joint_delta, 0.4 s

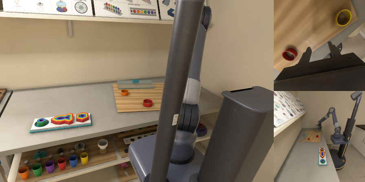R joints 34 31 98 1 51 0, 397 -221 77, 1 1 -100, -56 -83 -1, 59. Torso joints 514. Base. Camera -360 388 558, 82 -37 -44, -38 -92 7

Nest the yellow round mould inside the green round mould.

R609580375494543512500 B500500500
